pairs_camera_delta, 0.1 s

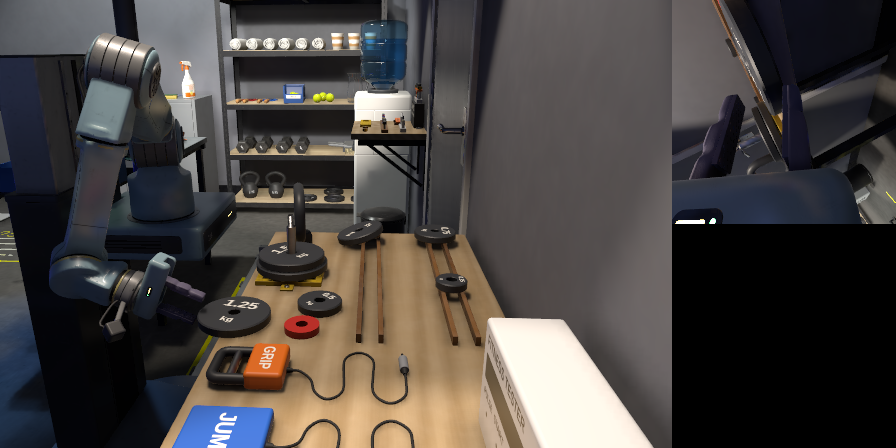R -243 151 885, 92 40 6, -40 87 31, 33. Base. Camera 424, -1 -95 -31

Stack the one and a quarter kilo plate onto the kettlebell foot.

position x=-1 y=+6 z=+2 rotation rx=-0.6 ry=+2.9 rz=-8.9 | base forward=+0 left=+0 turn_left=+0.0
